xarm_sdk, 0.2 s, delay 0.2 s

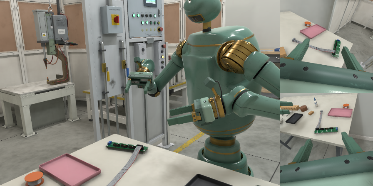R 441 7 178, 43 81 -39, 89 -45 5, 76. L 400 358 162, 89 -38 -25, -40 -92 -2, 84. Camera 655 1051 415, -21 -95 -23, -97 23 -4
right.set_servo_cartesian([440.6, 7.3, 177.9, 172.7, -66.7, 69.7])
right.set_gripper_position(585)
left.set_servo_cartesian([399.5, 358.2, 162.1, -175.8, -75.8, -27.6])
left.set_gripper_position(646)

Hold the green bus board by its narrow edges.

right.set_servo_cartesian([458.6, 90.5, 168.5, 178.6, -50.1, 61.4])
right.set_gripper_position(385)
left.set_servo_cartesian([405.2, 318.5, 110.5, -177.5, -67.3, -30.5])
left.set_gripper_position(491)
